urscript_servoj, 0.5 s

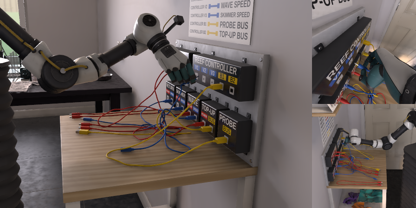R joints 32 23 80 -24 -97 109, 519 -529 183, 43 -20 -88, -43 -90 0, 0, tips 18 36 106, 18 56 108, 7 45 63, -11 43 56, -22 42 51. Torso joints 406. Base. Camera -236 -1115 373, 69 67 -26, 70 -72 1
servoj([0.5499, 0.4021, 1.3970, -0.4150, -1.7001, 1.9026])
rq_move(254)
set_thumb([0.018, 0.036, 0.106])
set_index([0.018, 0.056, 0.108])
set_middle([0.007, 0.045, 0.063])
set_ring([-0.011, 0.043, 0.056])
set_little([-0.022, 0.042, 0.051])
set_torso([0.406])
set_base([0.000, 0.000, 0.0000])

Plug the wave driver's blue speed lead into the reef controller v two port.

servoj([0.5523, 0.3995, 1.3725, -0.4177, -1.6739, 1.9106])
rq_move(255)
set_thumb([0.020, 0.052, 0.096])
set_index([0.022, 0.040, 0.096])
set_ring([-0.011, 0.043, 0.055])
set_little([-0.022, 0.041, 0.051])
